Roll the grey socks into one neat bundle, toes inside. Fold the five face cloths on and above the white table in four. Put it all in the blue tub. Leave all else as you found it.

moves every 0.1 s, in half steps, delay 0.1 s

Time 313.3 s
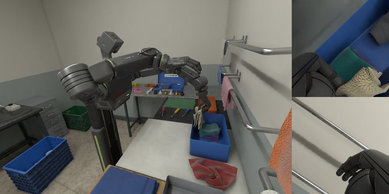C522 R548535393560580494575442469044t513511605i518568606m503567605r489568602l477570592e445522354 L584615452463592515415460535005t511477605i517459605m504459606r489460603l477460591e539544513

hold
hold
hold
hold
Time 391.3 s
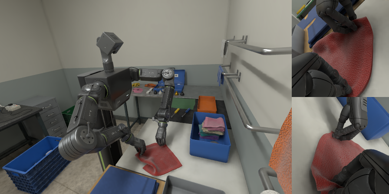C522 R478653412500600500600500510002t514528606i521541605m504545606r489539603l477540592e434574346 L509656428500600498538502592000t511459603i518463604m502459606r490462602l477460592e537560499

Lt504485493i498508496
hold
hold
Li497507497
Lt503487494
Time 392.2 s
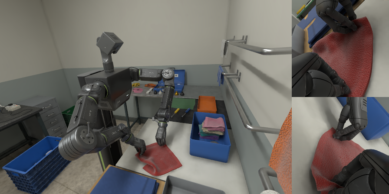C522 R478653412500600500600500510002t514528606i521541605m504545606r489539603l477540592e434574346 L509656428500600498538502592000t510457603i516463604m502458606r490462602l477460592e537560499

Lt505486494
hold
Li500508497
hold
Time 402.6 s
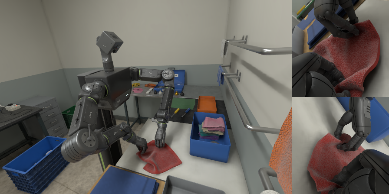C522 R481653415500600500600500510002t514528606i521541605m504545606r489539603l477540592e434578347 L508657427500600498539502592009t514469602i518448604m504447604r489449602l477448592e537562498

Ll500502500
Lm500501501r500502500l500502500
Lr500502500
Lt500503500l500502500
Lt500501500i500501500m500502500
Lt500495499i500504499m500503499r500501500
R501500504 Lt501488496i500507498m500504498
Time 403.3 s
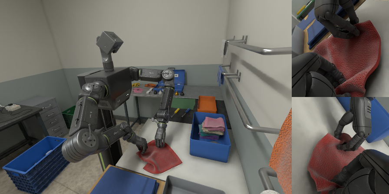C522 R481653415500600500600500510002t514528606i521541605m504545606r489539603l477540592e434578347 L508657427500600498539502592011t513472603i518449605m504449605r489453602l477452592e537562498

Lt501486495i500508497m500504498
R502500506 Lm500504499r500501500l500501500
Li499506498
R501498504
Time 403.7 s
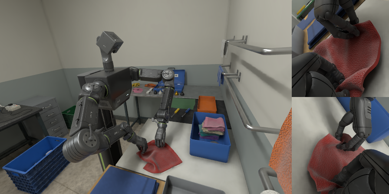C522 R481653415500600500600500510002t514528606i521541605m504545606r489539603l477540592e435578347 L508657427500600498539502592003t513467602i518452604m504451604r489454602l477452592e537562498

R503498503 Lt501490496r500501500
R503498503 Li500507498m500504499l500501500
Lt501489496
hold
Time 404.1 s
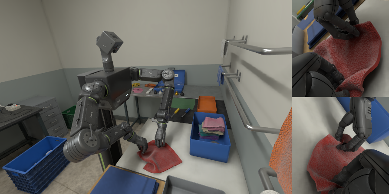C522 R481653415500600500600500510002t514528606i521541605m504545606r489539603l477540592e435579347 L508657427500600498539502592003t513467602i518452604m504451604r489455602l477453592e537562498

Lm500504499r500501500
Li499507498l500501500
Lt501488496
hold
L499500504i500508498m500505499r500501500
R503494503501498504500 L502496506502498501500t501487495i500508497l500501500
R509488504503496505500 L505488509503494503500
R516478504505492511500 L508474512503492505500i499509497m500506498r500501500l500502500
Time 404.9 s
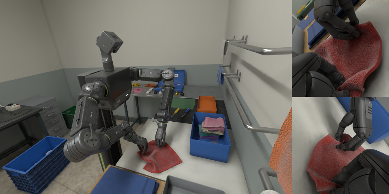C522 R482653416499600500599501510002t514528606i521541605m504545606r489539603l477540592e436578347 L508656427499600499538502592002t513467603i518453605m503452605r489457602l477455592e537561498

R519472503506490515500 L510462516503490505500
R524468504507488517500 L511456518505488505500r500501500
R524466504509488518500 L509454518506488507500t502486495r500501500
R521470503509490516500 L509460516506490507500
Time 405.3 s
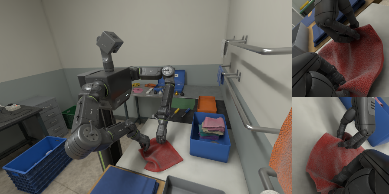C522 R485649416491600504598508516002t514528606i521541605m504545606r489539603l477540592e438574347 L510651429496600501533500595002t513468603i517453605m503453605r489457602l477457592e538556500

R518474504508492512500 L506468515503492505500t502485495i500509497r500501500
L503480510t502485494r500501500l500501500
Li500510496m501506497
R501496502 Lt502485494r500502500
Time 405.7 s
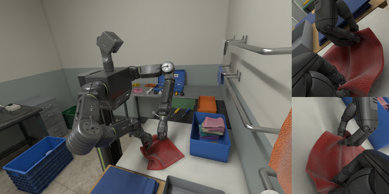C522 R487645416484599507597514520002t514528606i521541605m504545606r489539603l477540592e441568346 L511646431493600502529500596001t513467604i518453605m503453605r489458603l477457592e537549501

L499498502
Lm501506498
hold
hold
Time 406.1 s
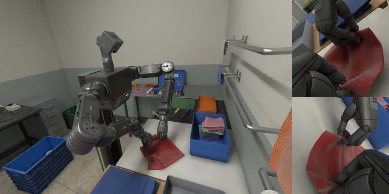C522 R488645416484598507597514520002t514528606i521541605m504545606r489539603l477540592e441568346 L511646431493600503528499596001t513467604i518453605m503454606r489460603l477458592e537548500

hold
R503492503501498502500 L500492506501496502500t501484494
R509486504501496502500 L501484510503494503500
R516476504503492503500e519470501 L504474515505488505500e500476515
R522466504505488505500 L505466519506484507500l500501500e499466521
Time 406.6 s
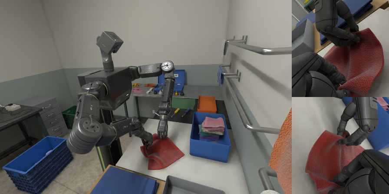C522 R488644416483598507596515522002t514528606i521541605m504545606r489539603l477540592e442567346 L511644432492600503526499596001t513467604i518453605m504453606r489460603l477458592e537547501

R526458505506486507500 L507458525506480509500e500464529
R531452506506484509500 L509452527506478509500e499460535
R531448506508484508500 L507448527509476510500e502468545
R529448507508484508500 L507446527509476510500e502476553
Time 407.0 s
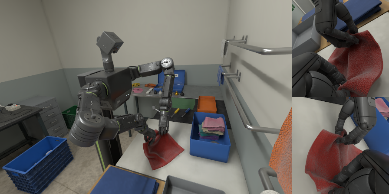C522 R493637417479597509594518530002t514528606i521541605m504545606r489539603l477540592e445560346 L513638435487599506516496599001t513467604i518453605m504453606r489460603l477458592e537542506

R527446509508484506500 L505446528509476512500e501486558
R525446510508484506500 L507446527509476512500e500492562
R522444511508484506500 L505446526509476512500e500498562
R520444511508484508500 L504444524509476510500i498510496e499504558
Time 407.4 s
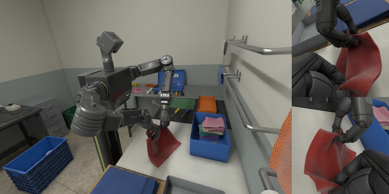C522 R497629418474596511590520539002t514528606i521541605m504545606r489539603l477540592e449552347 L515629440480598509502492600001t513467604i519453605m504453606r489460603l477458592e538539515

R516444512508484506500 L504444522509478510500e498502561
R512446513507484504500 L504444522510480508500e496502555
R510444514507486502500 L502444522510482506500
R510444514505486503500 L500444523510482506500
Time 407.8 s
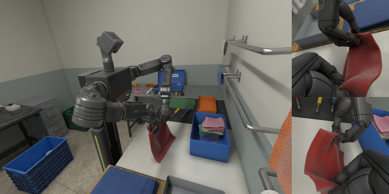C522 R500620420470594513586521547002t514528606i521541605m504545606r489539603l477540592e450545349 L515620443474596511491486599001t512467604i517453605m504453606r489460603l477458592e537539524

R508444514505486503500 L497444521508482506500
R508444514507486502500 L495444520508482506500
R506442515507486502500 L493444521507484504500
R506442513507488502500 L491444521507484504500i500510496
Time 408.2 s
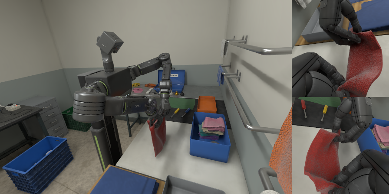C522 R501611422468594513581520554002t514528606i521541605m504545606r489539603l477540592e451541349 L515611446470595512481481596001t512467604i517454605m504453606r489460603l477458592e536535530

R506446513506488500500 L491446519507486504500
R503450512504488501500 L491452519507486504500
R503460510504490501500 L490460515507488504500m500507497e487470514
R502468508 L492468510e490478509
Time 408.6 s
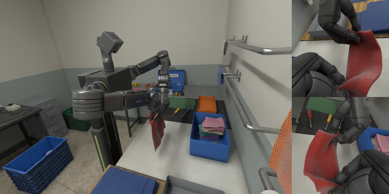C522 R502603424466593514577519560002t514528606i521541605m504545606r489539603l477540592e450539350 L514603449467593513474477594001t512467604i518454605m504453606r489460603l477458592e533530535

R502480506502496501500 L493480506
L497490503502498501500
L497496503
hold
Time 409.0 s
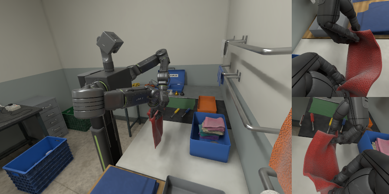C522 R503600424465593514576519562002t514528606i521541605m504545606r489539603l477540592e451538350 L513600450465593514471475593001t512467604i518454605m503454606r489460603l477458592e532527536

hold
R496498501
hold
hold
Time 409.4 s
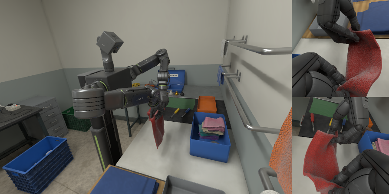C522 R503600424465593514576519562002t514528606i521541605m504545606r489539603l477540592e451538350 L513600450465593515471475592001t512467604i518454605m503454606r489460603l477458592e532527536

hold
hold
hold
R495506503 L494506502
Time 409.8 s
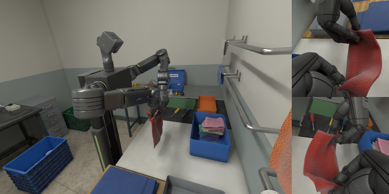C522 R503600424465593514576519562002t514528606i521541605m504545606r489539603l477540592e451538350 L513600450465593515471475592001t512467604i518454605m503454606r489460603l477458592e532527536

R491514505 L491514505
R485526506501500502500 L485526506501500502500
R483534507 L483534507
R485542506501500504500e511512501 L485540506501500504500
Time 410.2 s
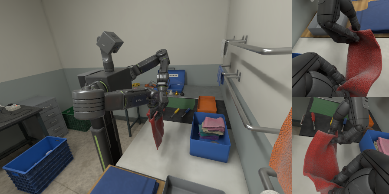C522 R501602425465592515576519562002t514528606i521541605m504545606r489539603l477540592e451539350 L512602451465592515472474592001t512467604i518454605m503454606r489460603l477458592e532528535

R489544505 L489544505
R495544503 L495544503
R501542502 L500542500
R511538495499500498500 L512538497499500496500
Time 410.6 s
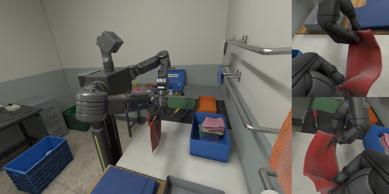C522 R500609425463592515575520563002t514528606i521541605m504545606r489539603l477540592e452541350 L511609451463592515472473592001t512467604i518454605m503454606r489460603l477458592e534531534

R522534490498500494500 L523534492498498494500
R534532487498500492500 L532532487496498493500
R540532485495500491500 L540532485496500493500
R540532485495500491500 L541532485495500491500e510538491
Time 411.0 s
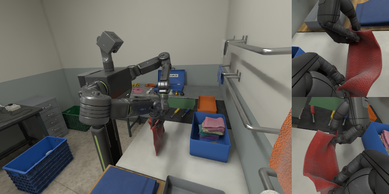C522 R504615424465593514576519562002t514528606i521541605m504545606r489539603l477540592e454544350 L514615450466593514471475592001t512467604i518454605m503454606r489460603l477458592e535534531

R540530485495500489500 L540532485495500489500e510540491
R535532484495500489500 L536532486495500489500
R533530485494500487500 L534530487494500487500
R534532487494500487500 L533530485494500487500
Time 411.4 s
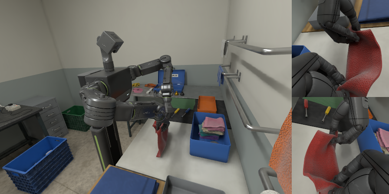C522 R511620421470595512577516562002t514528606i521541605m504545606r489539603l477540592e457547351 L521621447470595512470479593001t512467604i518454605m503454606r489460603l477458592e537539530

R534532487494500487500e519510509 L531532485494500487500
R534532487494500487500 L534532487494500487500
R534532487494500487500 L534532487494500487500
R534532487496500486500 L534532487494500487500
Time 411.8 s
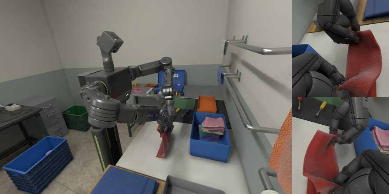C522 R517626419477597509578513562002t514528606i521541605m504545606r489539603l477540592e460549353 L527626445477597509469484594001t512467604i518454605m503454606r489460603l477458592e538543528

R533532485494500487500 L534532487494500487500
R533532485494500485500 L534532487494500485500
R532530487493500483500 L534530487493498483500
R534530487493500481500 L534530487493498481500
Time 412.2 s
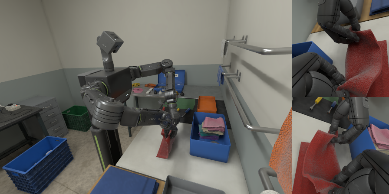C522 R523631416484599506579509561002t514528606i521541605m504545606r489539603l477540592e462552354 L533631442484599506468489594001t512467604i518454605m503454606r489460603l477458592e538547526

R532530487493500481500 L534530487493500481500
R532528487493500481500 L530530488493500481500
R528526490493500483500e513516509 L528526488493500483500e503530495
R523522492494500487500e510512508 L523520492494500485500e500526494
